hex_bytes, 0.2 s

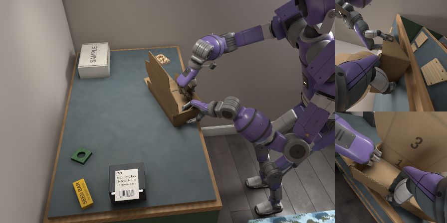R 101 874 1032, 19 98 5, -89 19 -42, 0, tips 15 34 124, 19 46 123, 4 47 122, -11 47 120. L 86 894 890, -61 78 -12, 41 20 -89, 4, tips 16 -37 122, 22 -55 126, 4 -57 126, -13 -60 123. Base. Camera 1796, 0 69 72, 100 0 0

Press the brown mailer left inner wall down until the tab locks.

80D7FD7A5800800800FFB7DA6DA86680E87A8377F583580F7FF81D80D7E47E77B97DA81985AFFF81975578B7F98677C07FF83F7DA8008197F3800800800
